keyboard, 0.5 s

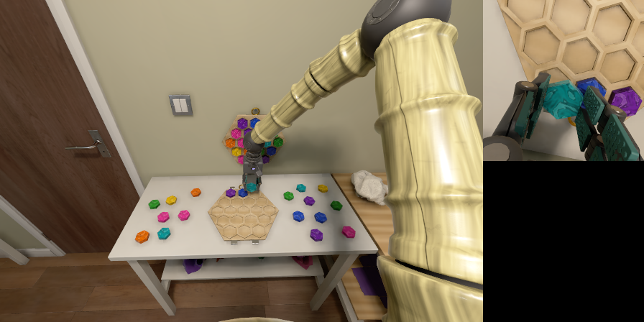R 46 591 620, -1 100 1, -100 -1 1, 43. Base. Head -13 36. Camera 661, 0 59 81, 100 0 0

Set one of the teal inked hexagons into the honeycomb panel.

> d15 f6 s2 q2 x8
